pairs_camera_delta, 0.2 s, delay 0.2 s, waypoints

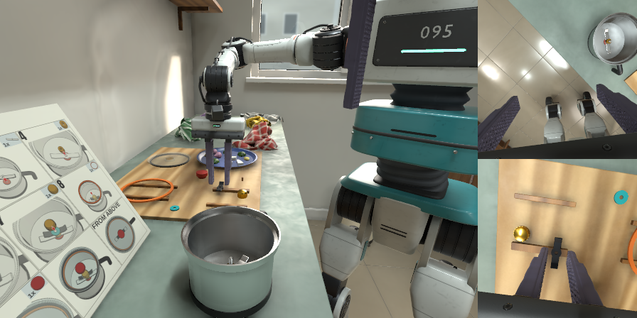R -53 55 709, -1 94 33, -99 -4 9, 31. L 184 -55 262, -1 94 33, -75 -23 62, 128. Base. Camera 334, 1 -94 -33

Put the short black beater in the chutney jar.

R: position x=+0 y=+14 z=+5 rotation rx=+0.3 ry=+0.2 rz=+0.0 | L: position x=+1 y=+0 z=+0 | base forward=+0 left=+0 turn_left=+0.0
